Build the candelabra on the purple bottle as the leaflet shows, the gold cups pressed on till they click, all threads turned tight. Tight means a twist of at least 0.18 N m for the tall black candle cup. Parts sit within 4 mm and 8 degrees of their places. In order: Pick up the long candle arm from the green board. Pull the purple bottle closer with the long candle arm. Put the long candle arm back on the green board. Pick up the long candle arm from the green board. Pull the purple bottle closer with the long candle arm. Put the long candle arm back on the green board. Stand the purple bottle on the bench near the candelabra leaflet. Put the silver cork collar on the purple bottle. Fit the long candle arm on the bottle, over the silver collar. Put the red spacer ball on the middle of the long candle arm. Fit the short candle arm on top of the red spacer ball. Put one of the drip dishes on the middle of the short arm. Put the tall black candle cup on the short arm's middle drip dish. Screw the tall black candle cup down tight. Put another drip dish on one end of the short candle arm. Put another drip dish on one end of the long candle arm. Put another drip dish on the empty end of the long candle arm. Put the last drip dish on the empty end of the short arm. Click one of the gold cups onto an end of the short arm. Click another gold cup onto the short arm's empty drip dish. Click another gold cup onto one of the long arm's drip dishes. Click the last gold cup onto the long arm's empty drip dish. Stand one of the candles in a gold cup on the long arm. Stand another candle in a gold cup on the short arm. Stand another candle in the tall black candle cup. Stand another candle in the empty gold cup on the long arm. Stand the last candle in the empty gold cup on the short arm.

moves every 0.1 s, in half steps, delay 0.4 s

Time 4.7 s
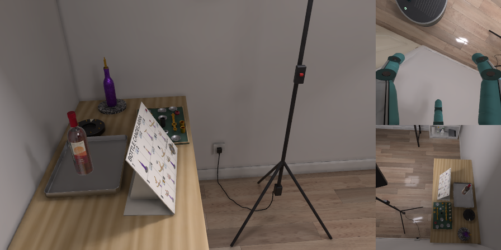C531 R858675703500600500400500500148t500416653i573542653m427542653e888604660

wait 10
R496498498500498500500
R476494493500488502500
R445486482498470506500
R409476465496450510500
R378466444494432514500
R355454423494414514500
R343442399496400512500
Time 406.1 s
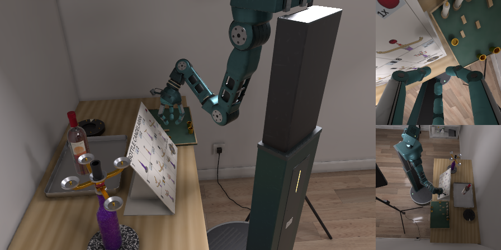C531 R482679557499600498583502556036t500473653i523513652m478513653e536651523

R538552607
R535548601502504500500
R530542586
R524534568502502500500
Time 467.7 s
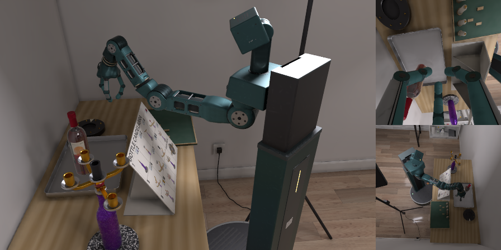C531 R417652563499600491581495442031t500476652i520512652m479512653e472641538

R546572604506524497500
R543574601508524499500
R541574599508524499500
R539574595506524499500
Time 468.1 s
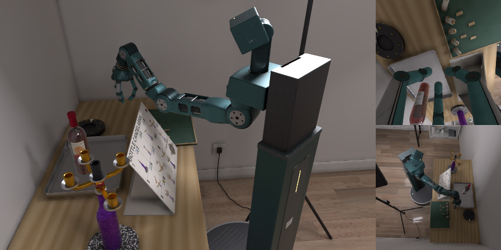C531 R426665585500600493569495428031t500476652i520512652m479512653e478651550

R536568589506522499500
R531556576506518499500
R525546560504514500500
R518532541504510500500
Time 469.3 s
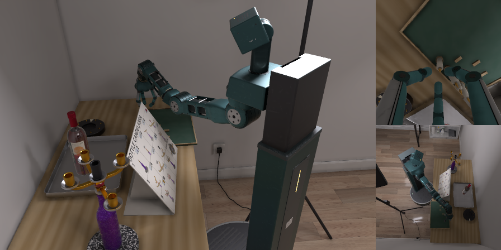C531 R442694624500600500542500409031t500476652i521512652m479512653e492662565

R498498498
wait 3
R506518499
R510538499
R508558501
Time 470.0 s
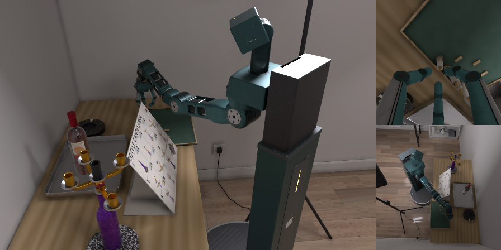C531 R442693624500600500543500410031t500476652i521512652m479512653e492662565

R502564502
R500560500
R500548498t500502500i498499500m503498500
R500530500t500505500i496498500m505497500
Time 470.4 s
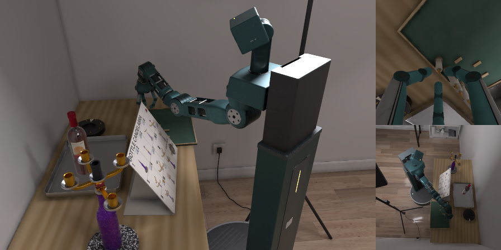C531 R443697623500600500542500409031t500476652i521512652m479512653e493666565

R500516500
Rt500505500i496498500m505497500
Rt500505500i496498500m505497500
Rt500505500i496498500m505497500
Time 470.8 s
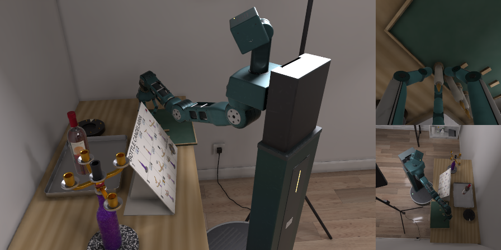C531 R443709624500600500542500409031t500476652i520512652m480512653e495672563

Rt500505500i496497500m505497500
Rt500502498i496498498m505497497
Rt500506496i491495494m510494493
Rt500511494i485492491m515491490
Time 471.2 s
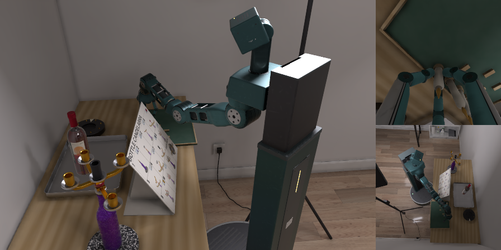C531 R443711624500600500542500409018t500483652i516509652m486508653e495673563

hold
Rt500511495
R500494500
R500484500e502488498
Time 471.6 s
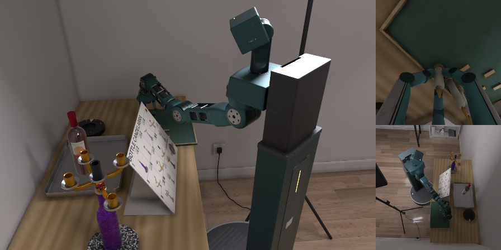C531 R443711624500600500543500409015t500484652i514508652m487507653e495673563

R500472500e502476498
R500462500e502466498
R500456500e500462500
R500456500e500462500
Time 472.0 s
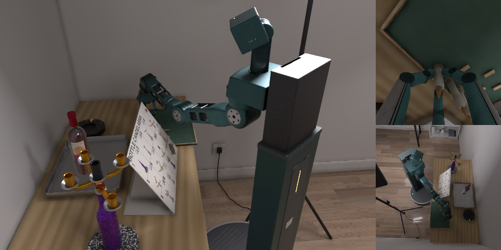C531 R443711624500600500542500409014t500485652i514508652m488507652e495673563

R500460500e500464500
R500468500e502468498
R500468500e502468498
R500468500e502468498
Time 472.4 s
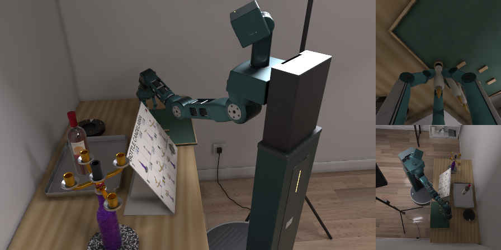C531 R443703624500600500543500409014t500485652i514508652m488507652e495666563

R500466500e502468498
R500466500e502468498
R500466500e502468498
R500468500e502468498
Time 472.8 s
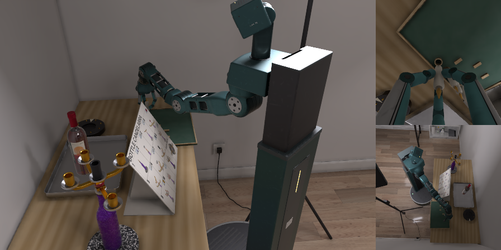C531 R443696624500600500543500409014t500485652i514508652m488507652e495659563

R500466500e502466498
R500464500e502464498
R500462500e500464498
R500468500e502468498
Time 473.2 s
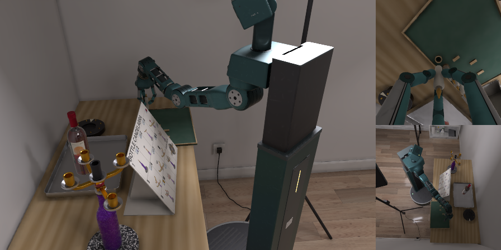C531 R443689624500600500543500409014t500485652i514508652m488507652e495652563

R500468500e502468498
R500466500e502466498
R500462500e502464498
R500462500e502464498
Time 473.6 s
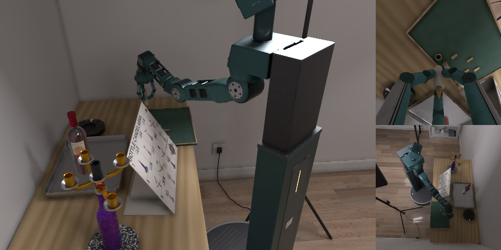C531 R443682624500600500543500409014t500485652i514508652m488507652e495645563

R500462500e500464500
R500468500e502468498
R500468500e502468498
R500466500e502468498
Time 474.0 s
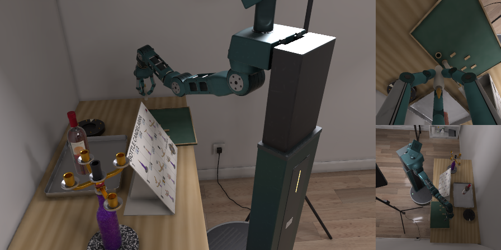C531 R443675624500600500543500409014t500485652i514508652m488507652e495638563

R500466500e502468498
R500466500e502466498
R500466500e502464498
R500470500e502466498
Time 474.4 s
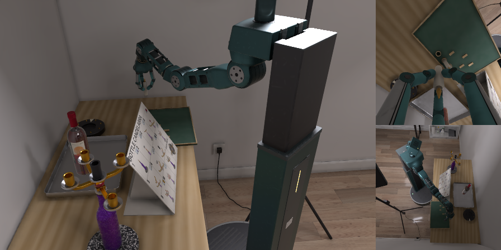C531 R443668624500600500543500409014t500485652i514508652m488507652e495631563

R500480500e502474498
Re502486496
hold
hold
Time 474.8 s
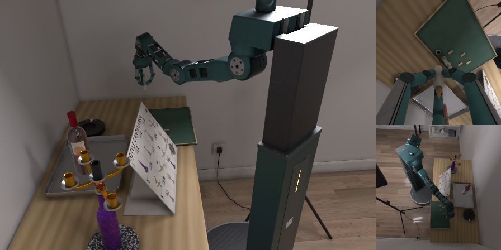C531 R443660624500600500543500409014t500485652i514508652m488507652e495623563

hold
R500496500i486491492
R500494498
R499486486500498502500
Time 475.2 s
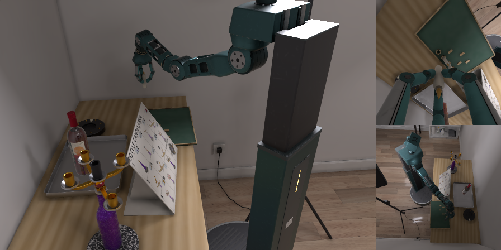C531 R443658624500600500543500409014t500485652i514508652m488507652e495620563

R497476468502496502500
R492470434500490500500
R487472403500486500500
R483476379500482500500i486491492
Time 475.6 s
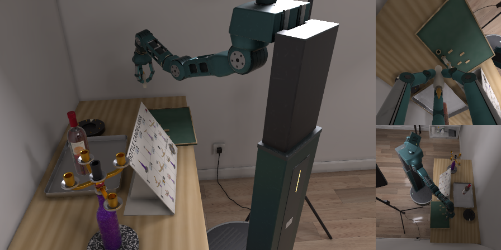C531 R443658624500600500542500409014t500485652i514508652m488507652e495620563

R482480369500480500500i487491492
R480484365500480500500i487491492
R480488365500480500500i487491492
R480490365500480502500i487491492
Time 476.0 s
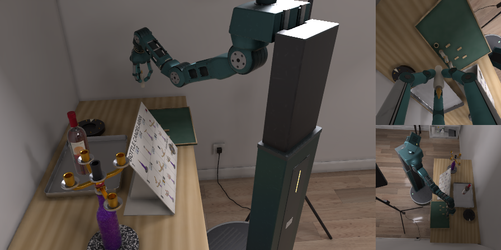C531 R442652612499600501548501412014t500485652i514508652m488507652e494627557

R478490365500478502500i487491492
R476490366502480502500i487491492
R476488366502480504500i487491492
R478490363502480504500i487491492
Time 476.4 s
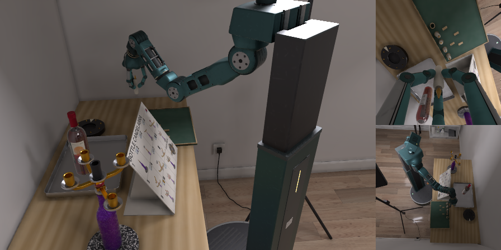C531 R438649584498600502560503420014t500485652i514508652m488507652e491636543

R480488367504478504500i487491492
R484486365505478506500i487491492
R486484367505478506500i487491492
R490482366505480506500i487490492
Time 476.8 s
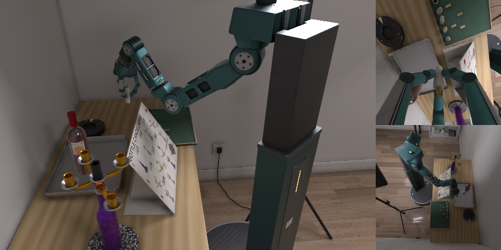C531 R433647557495600504571507430014t500485652i514508652m488507652e488642528

R494478366507478505500i487490492
R498474368507478507500i487490492
R504470369507478505500i487490492
R510466371507478505500i487490492
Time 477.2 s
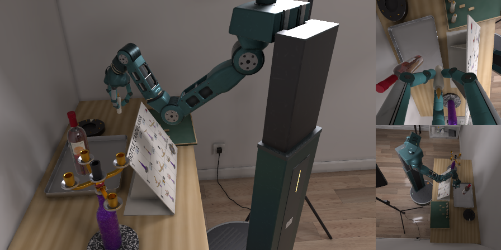C531 R429644529490599507580512442014t500485652i514508652m488507652e486644512

R516464370507478505500i487490492
R521464372509480505500i487490492
R525464371508480503500i487490492
R529464373506480503500i487490492
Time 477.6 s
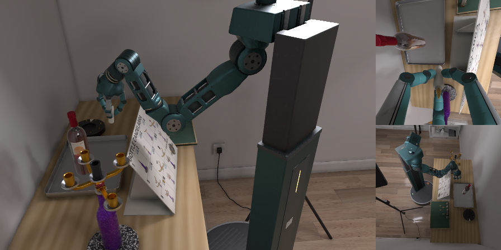C531 R429639502484598510588519455014t500485652i514508652m488507652e486642494

R531462375504482502500i487490492
R535466376504484502500i487490492
R537470376504486500500i487490492
R541476374502488498500i487490492
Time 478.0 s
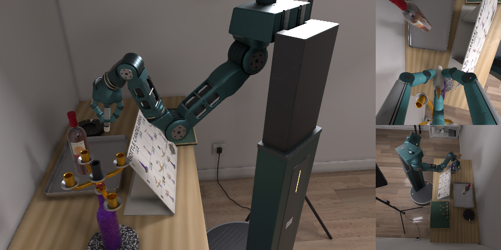C531 R432631475479597513592524470014t500485652i514508652m488507652e489638476

R541480374499490494500i487490492
R543488374495494490500i487490492
R541496376493498489500i487490492
R535506380489504485500i487490492
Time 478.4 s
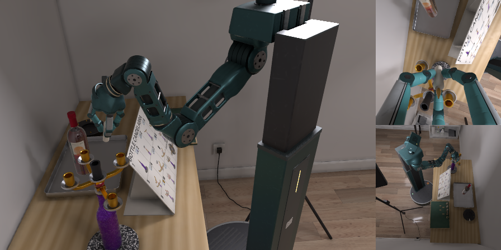C531 R439624449476596514595526482014t500485652i514508652m488507652e494631458

R526514387486508483500i487490492
R514518404486512481500i487490492
R505520425486514481500i487490492
R498516450489512485500i487490492
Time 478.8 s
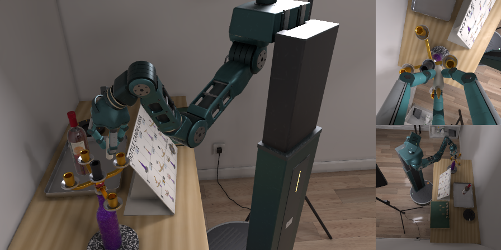C531 R448622422482598511597520486014t500485652i514508652m488507652e501621445

R495510468491508491500i487490492
R497504484i487490492
Ri487490492
R500500500498500500500i487490492
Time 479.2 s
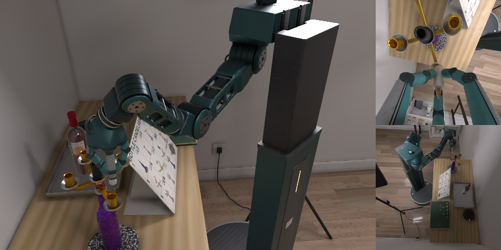C531 R453625402495600504597506478014t500485652i514508652m488507652e503609438

Ri487490492m513491492
R498502502i487490492m513491492
R496510502i487490492m513491492
R494516503500500498500i487490492m513491492
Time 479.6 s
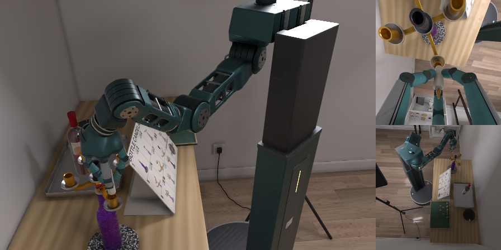C531 R452627397499600501597501474014t500485652i514508652m488507652e502604438

R496520502i487490492m513491492
R498518500i487490492m513491492
R502518500i488490492m513491492
R502518500i488490492m513491492
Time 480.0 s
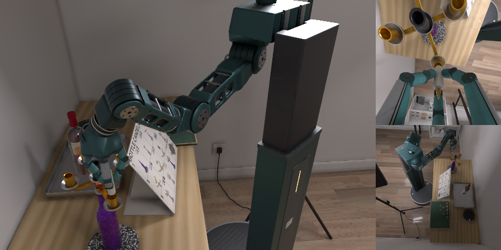C531 R452628397499600500597501474014t500485652i514508652m488507652e502605438

R502518500i488490492m513491492
R500514500i488490492m513491492
R500510500i488490492m513491492
Ri488490492m513491492
